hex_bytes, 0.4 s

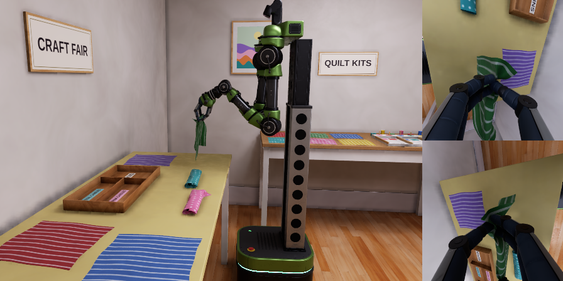R -56 246 2216, -37 93 2, 92 37 -13, 0, tips 0 -6 147, 12 5 148, -12 7 148. L -69 247 2040, -38 93 3, -92 -38 11, 0, tips 0 4 145, 12 -5 146, -12 -6 146. Base. Camera 1326, 0 18 98, 100 -1 0

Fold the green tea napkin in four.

80E7AC853800800800FED80080080080080080080080080080885E82F8018057F2FEE800800800800800800800800800800800800
